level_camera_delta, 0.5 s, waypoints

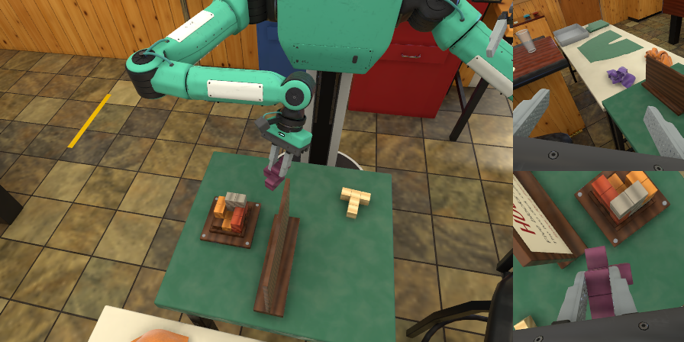R 14 672 543, -23 93 -29, -76 1 65, 25. L 457 358 535, -53 34 -78, -69 36 62, 110. Base. Camera 1723, -5 78 62, 100 6 0

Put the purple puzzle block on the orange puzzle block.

R424481452500567500475 L500500500500500500500
